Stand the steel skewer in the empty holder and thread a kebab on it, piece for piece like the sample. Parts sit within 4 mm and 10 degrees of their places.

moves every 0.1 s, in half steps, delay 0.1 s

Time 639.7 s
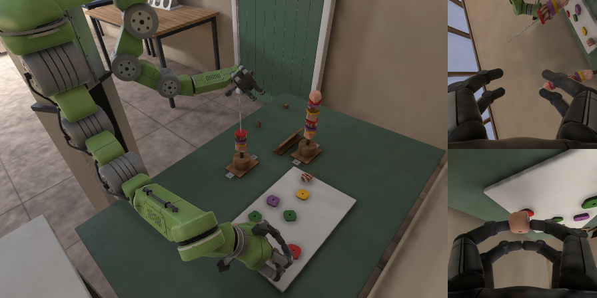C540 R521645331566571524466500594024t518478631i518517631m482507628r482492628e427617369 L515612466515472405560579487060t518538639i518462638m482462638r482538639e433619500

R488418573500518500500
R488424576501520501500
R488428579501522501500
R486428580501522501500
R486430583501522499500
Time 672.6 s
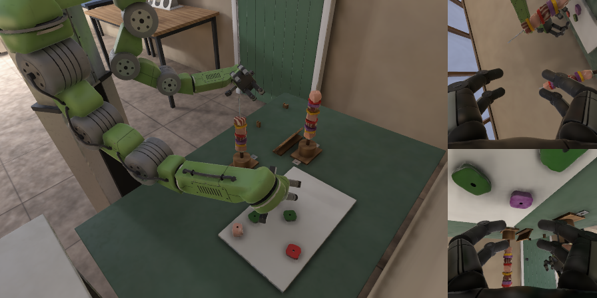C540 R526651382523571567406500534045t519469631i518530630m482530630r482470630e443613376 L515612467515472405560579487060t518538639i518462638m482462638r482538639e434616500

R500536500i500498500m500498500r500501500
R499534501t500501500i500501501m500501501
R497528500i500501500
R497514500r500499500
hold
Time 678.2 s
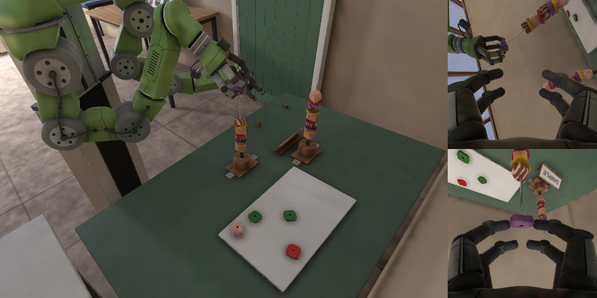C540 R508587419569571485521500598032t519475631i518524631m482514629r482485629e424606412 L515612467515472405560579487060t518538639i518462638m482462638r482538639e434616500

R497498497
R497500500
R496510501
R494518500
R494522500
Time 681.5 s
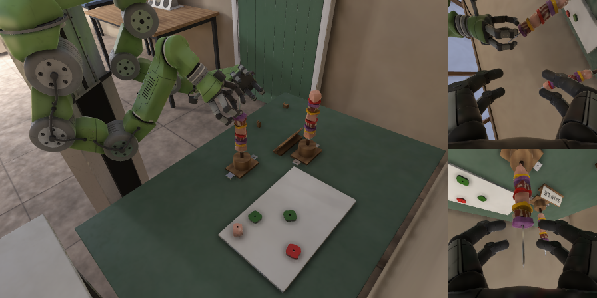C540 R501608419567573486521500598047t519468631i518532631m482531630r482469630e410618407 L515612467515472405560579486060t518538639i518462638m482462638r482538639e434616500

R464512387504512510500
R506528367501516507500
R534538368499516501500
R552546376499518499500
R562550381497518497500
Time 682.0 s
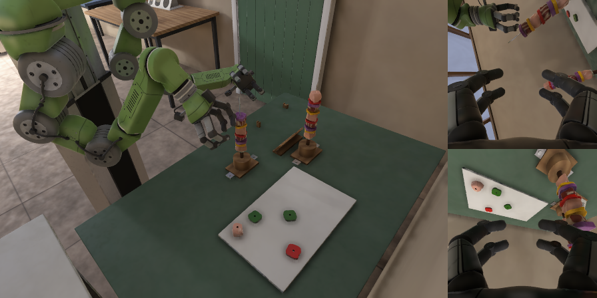C540 R497613389560577481531499595047t519468631i518532631m482531630r482469630e406620401 L515612467515472405560579487060t518538639i518462638m482462638r482538639e434616500

R568552384496516496500
R570552390495514494500
R572554391496516493500
R574556394496516493500
R576560396496514493500
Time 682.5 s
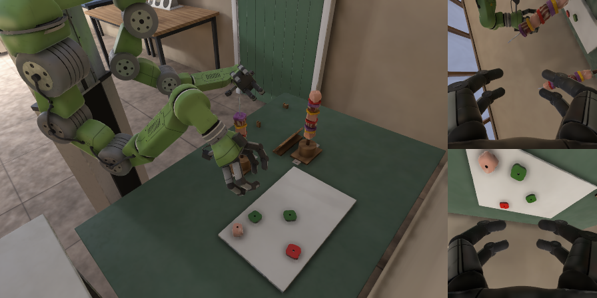C540 R513626362559576473542499591047t519468631i518532631m482531630r482469630e416623396 L515612467515472405560579487060t518538639i518462638m482462638r482538639e434616500

R577562400495514491500
R568564411493512493500
R557562426495510494500
R539552448496508496500
R524540467
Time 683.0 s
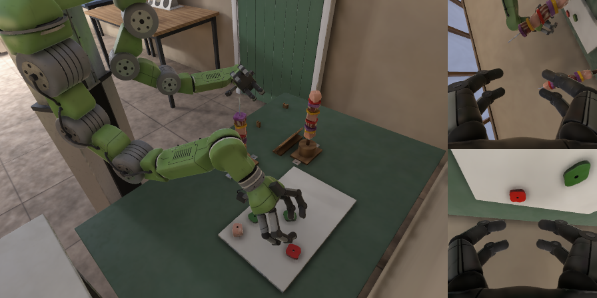C540 R533643336559572464553500585047t519468631i518532631m482531630r482469630e429623387 L515612467515472405560579487060t518538639i518462638m482462638r482538639e434616500

R511526485497502497500
R503512494
hold
hold
hold
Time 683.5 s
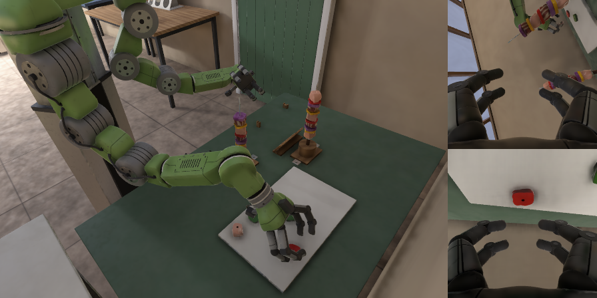C540 R535648333559571462554500584047t519468631i518532631m482531630r482469630e430624386 L515612467515472405560579487060t518538639i518462638m482462638r482538639e434616500

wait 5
R500512503
R500528503
R500536503
R500534500
R500530500
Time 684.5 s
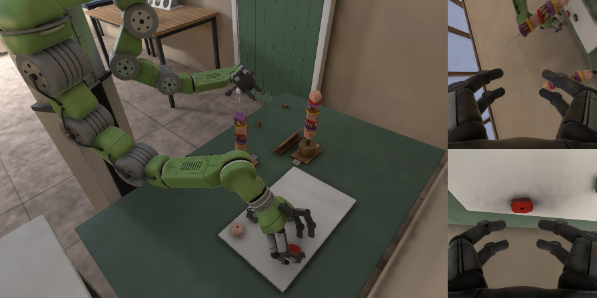C540 R536653334559571462554500584047t519468631i518532631m482531630r482469630e429625387 L515612467515472405560579487060t518538639i518462638m482462638r482538639e434616500

R497526500
R497516500
R499504501
R499498501
hold
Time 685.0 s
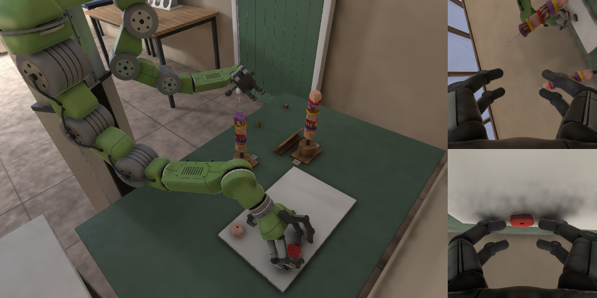C540 R536659334559571462554500584047t519468631i518532631m482531630r482469630e428626387 L515612467515472405560579487060t518538639i518462638m482462638r482538639e434616500

Rt500502500i500497500m500497501r500502501
Rt500507500i500491500m500492501r500508501
Rt500511500i500488500m500488500r500512500
Rt500512500i500488500m500487500r500512500
Rt500507500i500491500m500487500r500513500
Rt500497499i500496498m500499499r500501499
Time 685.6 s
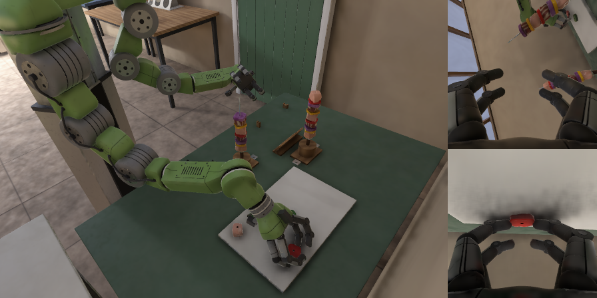C540 R536658334559571462554500584030t519478632i518524633m482517631r482482631e428626387 L515612467515472405560579487060t518538639i518462638m482462638r482538639e434616500

Rt500499497i500492495m500499497r500501497
Rt500503496i500489494m500498496r500502496
Ri500492496r500504497
Rt500510497i500489497m500493498r500507498
R497496500r500506499
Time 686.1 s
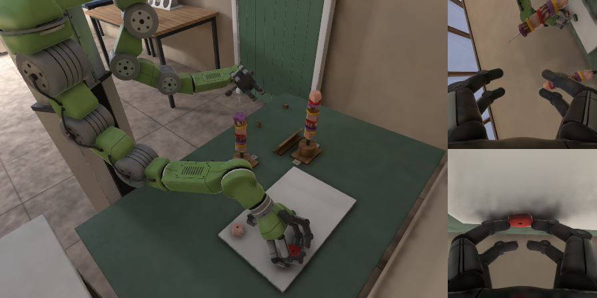C540 R536659334559571462554500584030t519475630i518521630m482514628r482486627e428626387 L515612467515472405560579487060t518538639i518462638m482462638r482538639e434616500

R499486501i500488496m500495499
R498472504
R495456510501498499500
R492444518
R489438526500496500500
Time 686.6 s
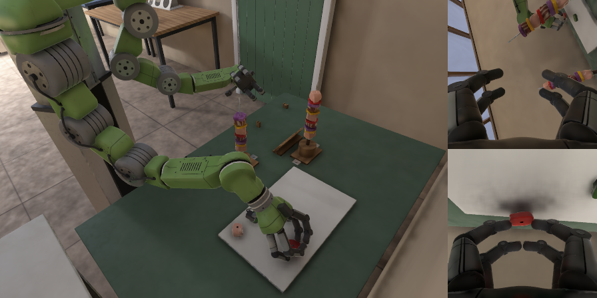C540 R535650336560571463553499585028t519477631i518521632m482508626r482491626e428625388 L515612467515472405560579487060t518538639i518462638m482462638r482538639e434616500

R487434533500494500500
R485436540500492500500
R484436545500492500500
R482440549501492501500
R482440552501490501500
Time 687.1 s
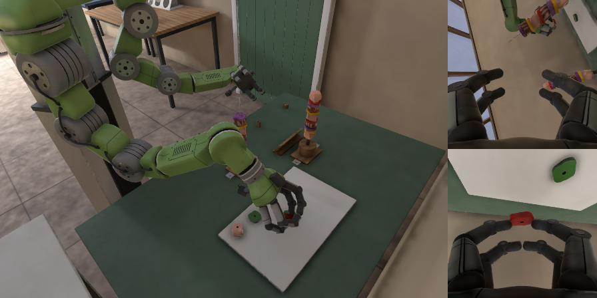C540 R531634346562571467548500588028t519477631i518521632m482508626r482491626e426623390 L515612467515472405560579487060t518538639i518462638m482462638r482538639e434616500

R482440552500490500500i500486493
R479444551500490500500
R481444553501490501500
R482444554501490501500
R480446556501492501500
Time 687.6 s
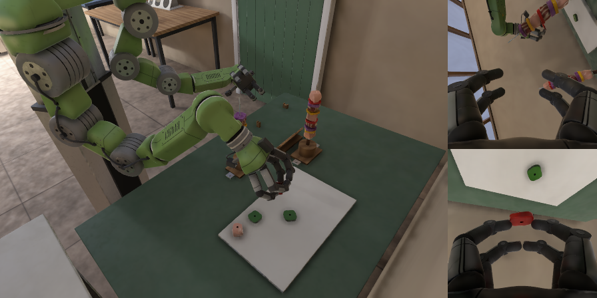C540 R527621359565571472541500591028t519477631i518521632m482508626r482491626e425620393 L515612467515472405560579487060t518538639i518462638m482462638r482538639e434616500

R480448556500490500500
R479448557500490500500
R480448559501490501500
R480450561501490501500
R480452561500490500500
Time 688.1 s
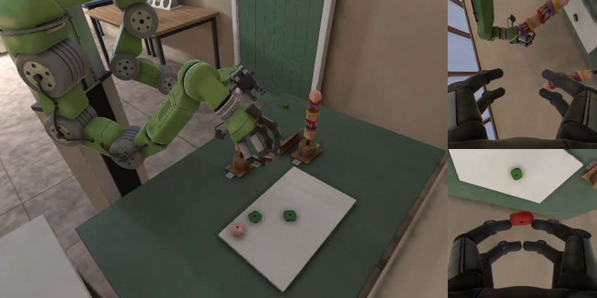C540 R522608373567571477533500594028t519477631i518521632m482508626r482491626e425616396 L515612467515472405560579487060t518538639i518462638m482462638r482538639e434616500

R480454561500490500500
R480456561501490501500
R479458563501490501500
R479460566501490501500
R480462567500490500500
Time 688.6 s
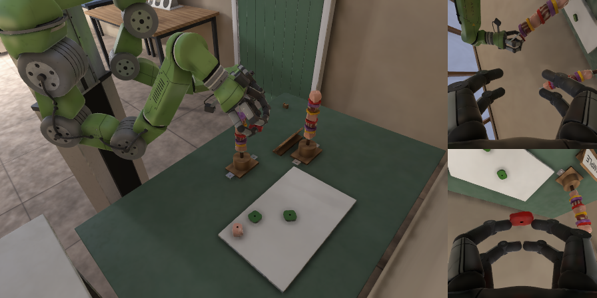C540 R517596390568571483525500597028t519477631i518521632m482508626r482491626e425611401 L515612467515472405560579486060t518538639i518462638m482462638r482538639e434616500

R480464567500490500500
R478466568500490500500t499506497
R478468568500490500500
R480474564501490501500
R483480556501490501500
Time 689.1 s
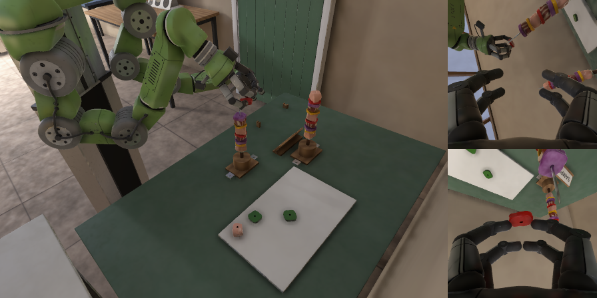C540 R511587409570571489516500599028t518477631i518521632m482508626r482491626e424605407 L515612467515472405560579486060t518538639i518462638m482462638r482538639e434616500

R485486549500492500500
R485492540501494499500
R489500529
R493504520500498500500
R495504510500498500500
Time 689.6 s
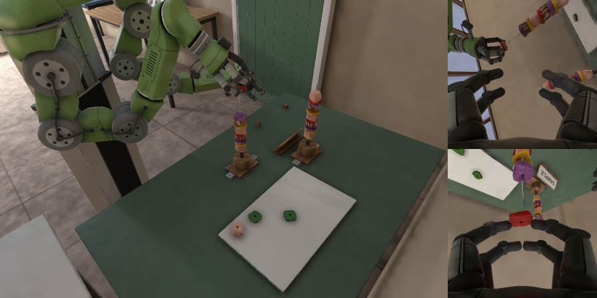C540 R509586419570571492511500599028t518477631i518521632m482508626r482491626e423604410 L515612467515472405560579487060t518538639i518462638m482462638r482538639e434616500

Re522514507
Re521512508
R499498499
hold
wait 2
R500508497509500510500e516492494
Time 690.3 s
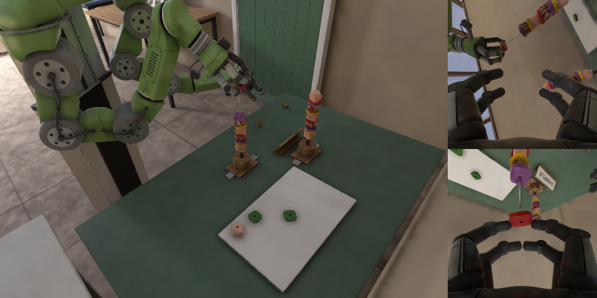C540 R509586420570571493511500599028t518477631i518521632m482508626r482491626e423605411 L515612467515472405560579487060t518538639i518462638m482462638r482538639e434616500

R502518496520500519500e516482485 Le500500500
R500522494518500516500
R497524497511500509500
R496526498
R497528500t501507498i499486492
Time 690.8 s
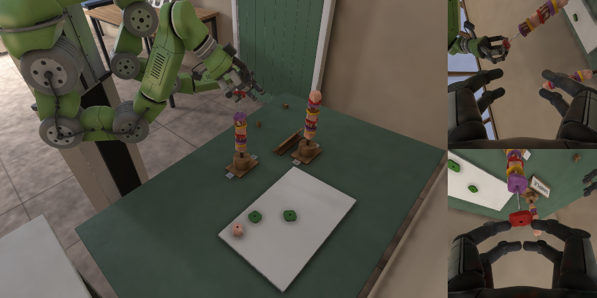C540 R509591419562578501511490599028t518477631i518521632m482508626r482491626e424604408 L515612467515472405560579487060t518538639i518462638m482462638r482538639e434616500

R497538500
R497546500
R497548500
R499542499
R499534499i499488494
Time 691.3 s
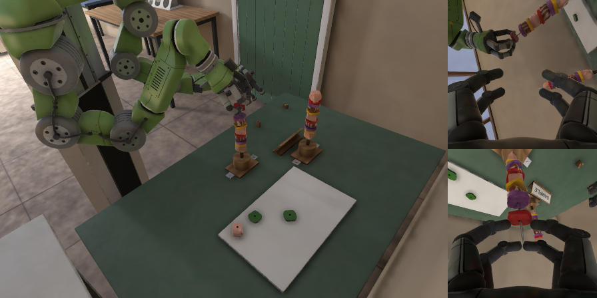C540 R509601419562578501511490599028t519475632i518520631m482508626r482491626e421610407 L515612467515472405560579487060t518538639i518462638m482462638r482538639e434616500

R497524500
R497512500
hold
hold
hold
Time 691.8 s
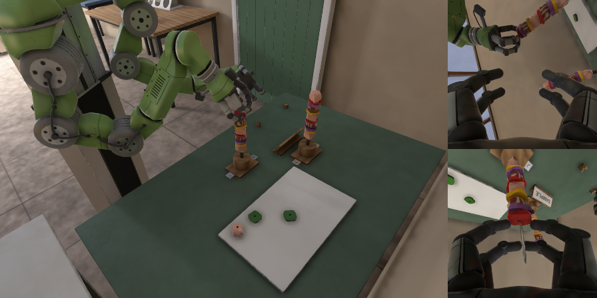C540 R509606419562578501511490599028t519475632i518520630m482508626r482491626e419614407 L514612467515472405560579487060t518538639i518462638m482462638r482538639e434616500

Rt500504498i500494497
Rt500500501i500499500
Rt500499500i500501500m500501500r500499500
Rt500498500i500502500m500502500r500498500
Rt500497500i500503500m500503500r500497500
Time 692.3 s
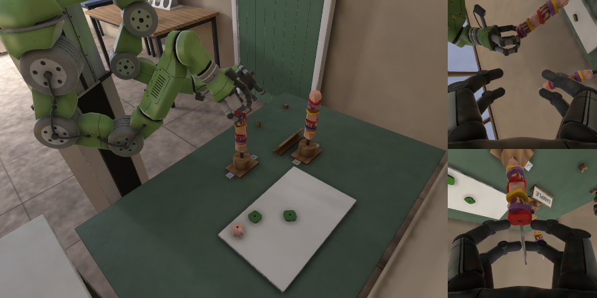C540 R509606419562578501511490599030t519475632i518520631m482508626r482491626e419614407 L515612467515472405560579487060t518538639i518462638m482462638r482538639e434616500

Rt500496500i500503500m500504500r500496500
Rt500494499i500508500m500514502r500487502
Rt500493500i500511502m500519503r500482503
Rt500497499i500508500m500517503r500484503
Ri500504499m500511502r500490502
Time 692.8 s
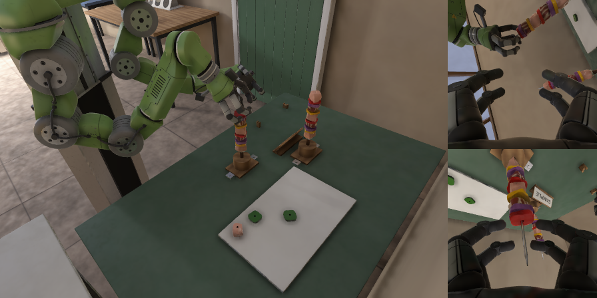C540 R509607419562578501511490599048t519467632i518531632m482526629r482474629e419614407 L515612467515472405560579487060t518538639i518462638m482462638r482538639e434616500

R486496499499498501500
R464492503496494501500t499501500r500498501
R440490490494498500500t499501500m500501501
R417492465493510498500e440512487
R420504430492528500500r500499500e437516482
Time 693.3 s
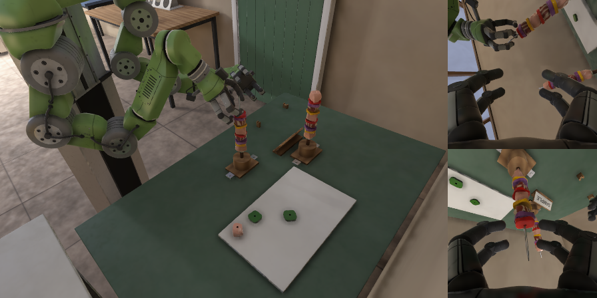C540 R500605418562578499510493599048t518468631i518532630m482531630r482469631e414614406 L515612467515472405560579486060t518538639i518462638m482462638r482538639e434616500

R448522396493544501500e454520485 Le500502500
R477538377493556501500
R497550375492560500500
R508556381490562498500
R511560387492566497500
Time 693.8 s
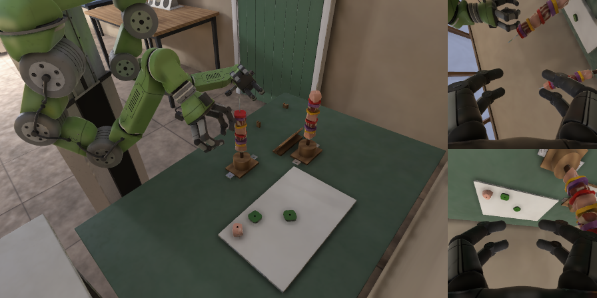C540 R492614389556577469550498587048t518468631i518532630m482531631r482468631e403620402 L515612467515472405560579487060t518538639i518462638m482462638r482538639e434617500

R512564392493568495500
R513570396493570495500
R514574400493570495500
R516576404493568495500
R512576416494560497500
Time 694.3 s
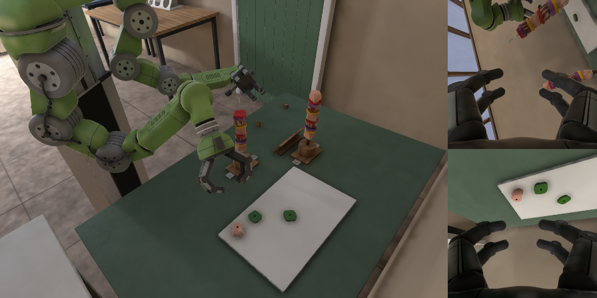C540 R495631361529574439590500543048t518468631i518532630m482531631r482468631e409624401 L515612467515472405560579487060t518538639i518462638m482462638r482538639e434617500

R510572431493550498500
R506562454494536497500
R503548473497520497500
R499530487499508499500
hold
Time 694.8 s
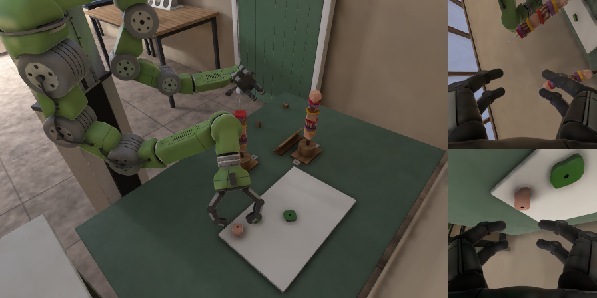C540 R497647348507571430599500510048t518468631i518532630m482531631r482468631e419625399 L515612467515472405560579487060t518538639i518462638m482462638r482538639e434617500

hold
R500500500500500500500
R500500500
hold
hold
hold
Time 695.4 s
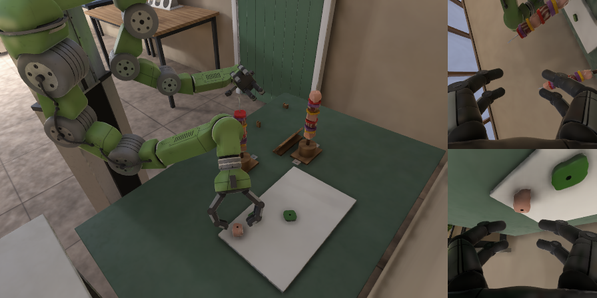C540 R497648348507571430600500510048t518468631i518532630m482531631r482468631e419625399 L515612467515472405560579487060t518538639i518462638m482462638r482538639e434617500

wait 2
R499518501
R499536501
R497544500
R499536499
R499522499
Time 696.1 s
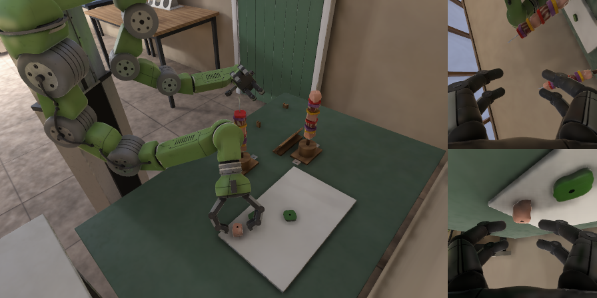C540 R497654348507571430600500510048t518468631i518532630m482531631r482468631e418627399 L515612467515472405560579487060t518538639i518462638m482462638r482538639e434617500

hold
hold
hold
Rt500505499i500495500m500494500r500506500
Rt500510499i500489500m500489500r500511500
Rt500511500i500488500m500488500r500512500
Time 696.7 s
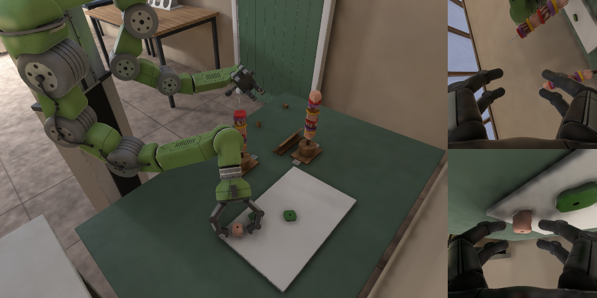C540 R497657348507571430600500510046t518469631i518531630m482530631r482469631e417627399 L515612467515472405560579487060t518538639i518462638m482462638r482538639e434617500

Rt500511500i500488500m500488500r500512500
Ri500489500m500489500r500511500
Rt500495500i500501500m500495500r500505500
Rt500495499i500498499
Rt500499498i500496497m500498498r500501498
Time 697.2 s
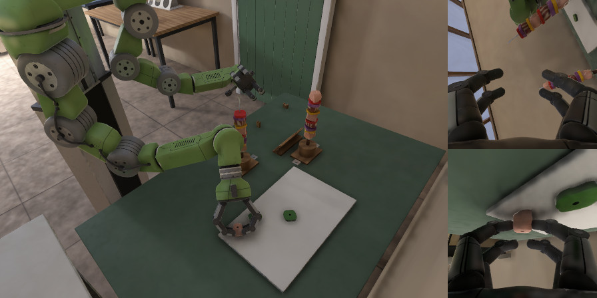C540 R497657348507571430600500510024t518480631i518519632m482514631r482486631e417627399 L515612467515472405560579487060t518538639i518462638m482462638r482538639e434617500

Rt500505498i500490497m500493497r500507497
Rt500506498i500491497m500493497
R499490501t500506499i500492498m500494498r500506498
R500478503
R502456509500496500500i500492497
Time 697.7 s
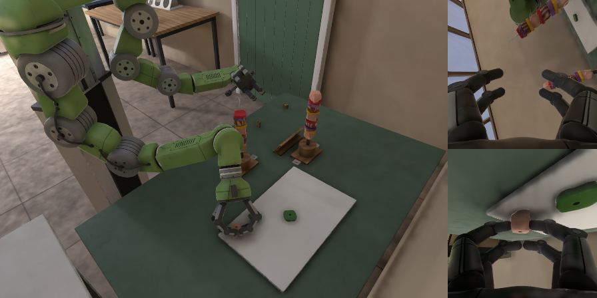C540 R497657348507571430600500510022t518478630i518516630m482508628r482492628e417627399 L515612467515472405560579487060t518538639i518462638m482462638r482538639e434617500

R506434516500488500500r500501500
R511416527501480499500
R517408539500472500500
R519408548500466500500
R520414549500464500500
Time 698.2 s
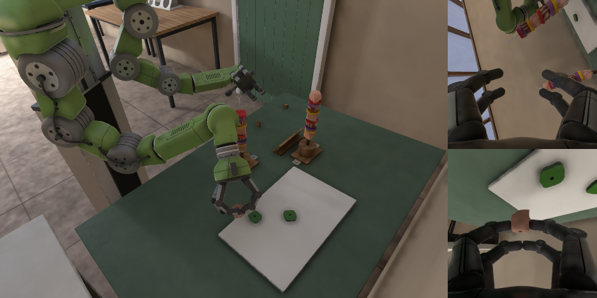C540 R500639354517571432597500524022t518479631i518516631m482507628r482492628e418624400 L515612467515472405560579487060t518538639i518462638m482462638r482538639e434617500

R522420551500464500500
R520424552500464500500
R519428553500464500500
R517432552500462500500
R517436552500462500500
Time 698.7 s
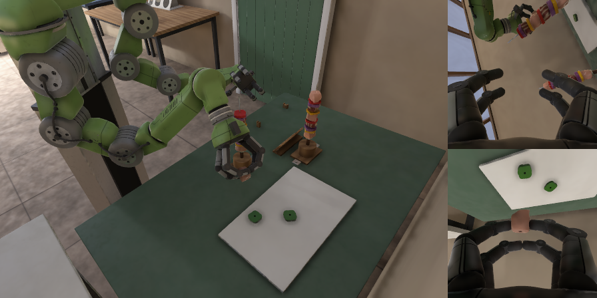C540 R506619367538571441584500554022t518479631i518516631m482507628r482493628e420619402 L515612467515472405560579487060t518538639i518462638m482462638r482538639e434617500

R516438553501462499500
R512440554501464499500
R507444553501464501500
R507450553501462501500
R506452554500462500500
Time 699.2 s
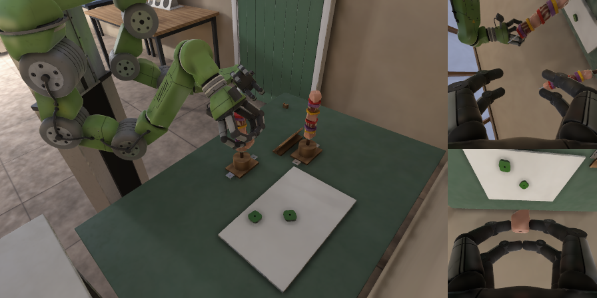C540 R510603382555571457562500579022t518479631i518516631m482507628r482493628e423614404 L515612467515472405560579487060t518538639i518462638m482462638r482538639e434617500

R503456554500462500500
R500458554501464499500
R498462554501464499500
R496464555500462500500
R495468554500462500500
